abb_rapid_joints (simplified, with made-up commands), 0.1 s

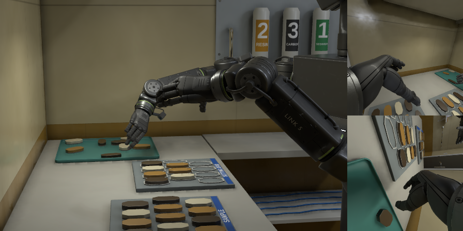R joints 94 94 -106 91 128 -45 -111, 475 -503 858, 56 -21 -80, 26 96 -6, 23, tips 13 14 105, 12 64 106, 6 36 62, -8 34 55, -19 34 49. L joints 60 25 -31 96 78 -62 33, 574 9 1078, -9 -78 -62, -87 36 -33, 81, tips 13 10 103, 18 -89 104, 3 -89 105, -11 -90 102, -24 -88 86. Torso joints 621. Base. Camera 1124 960 1256, -48 -86 -19, -87 49 0
T_ROB_R: MoveAbsJ [94.4,94.3,-105.9,91.5,128.3,-44.9,-111.1], v10, fine, tool0;
T_ROB_R: g_MoveTo 23.2;
T_ROB_R: Set_thumb [12.5,14.3,104.6];
T_ROB_R: Set_index [12.5,63.9,105.6];
T_ROB_R: Set_middle [5.6,36.2,61.9];
T_ROB_R: Set_ring [-8.4,33.8,55.3];
T_ROB_R: Set_little [-18.6,33.5,49.2];
T_ROB_L: MoveAbsJ [60.1,25.0,-31.0,95.8,78.2,-61.8,33.1], v10, fine, tool0;
T_ROB_L: g_MoveTo 80.6;
T_ROB_L: Set_thumb [12.6,10.3,103.3];
T_ROB_L: Set_index [17.7,-89.0,104.3];
T_ROB_L: Set_middle [3.4,-89.5,105.3];
T_ROB_L: Set_ring [-10.6,-90.1,102.1];
T_ROB_L: Set_little [-23.6,-87.9,85.7];
Set_torso [621.2];
Set_base [0.0,0.0,0.0];

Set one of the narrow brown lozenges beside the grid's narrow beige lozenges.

T_ROB_R: MoveAbsJ [91.0,84.9,-108.2,69.6,145.7,-53.2,-128.5], v1000, fine, tool0;
T_ROB_R: g_MoveTo 23.5;
T_ROB_R: Set_thumb [12.6,14.2,104.6];
T_ROB_R: Set_middle [5.6,36.3,62.0];
T_ROB_R: Set_little [-18.4,33.8,48.6];
T_ROB_L: MoveAbsJ [60.1,25.0,-31.0,95.7,78.3,-61.8,33.1], v10, fine, tool0;
Set_base [0.0,0.3,0.0];
